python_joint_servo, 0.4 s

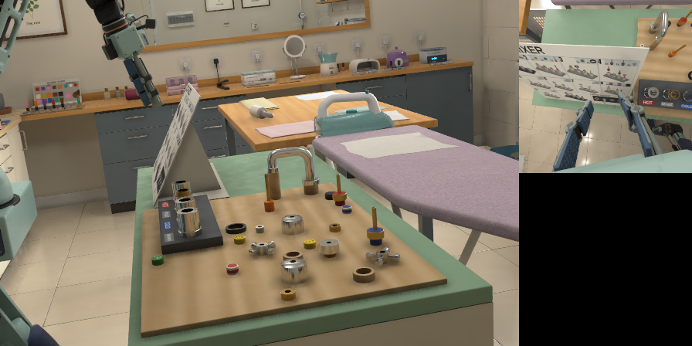R joints -13 25 57 97 -39 61 63, 370 423 268, 29 11 -95, 33 -94 -1, 57. Torso joints 377. Base. Camera 365 -1171 436, 16 96 -24, 98 -19 -10
arm.servo_j([-0.227, 0.437, 0.998, 1.686, -0.684, 1.061, 1.104])
arm.gripper.move(0.057)
torso.move(0.377)
base.move(0.000, 0.000, 0.000)

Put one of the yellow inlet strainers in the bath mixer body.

arm.servo_j([0.075, 0.369, 1.046, 1.873, -0.565, 0.935, 0.882])
arm.gripper.move(0.043)
torso.move(0.378)
